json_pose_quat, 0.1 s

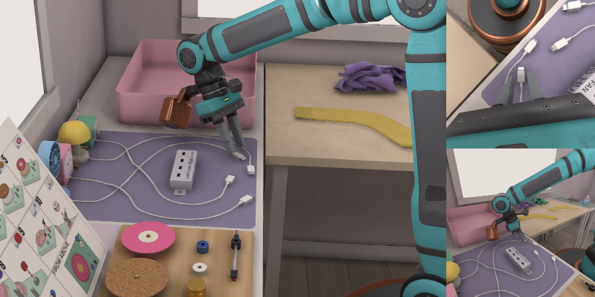R 357 -438 31, -27 39 -88, 83 56 0, 27. Base. Camera 811 813 727, -28 -84 -47, -95 31 2
{"arm": {"position": [0.357, -0.438, 0.031], "rotation": [0.218, -0.453, -0.857, -0.115], "gripper": 0.027}, "base": [0.000, 0.000, 0.000]}

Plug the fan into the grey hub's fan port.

{"arm": {"position": [0.355, -0.435, 0.015]}}
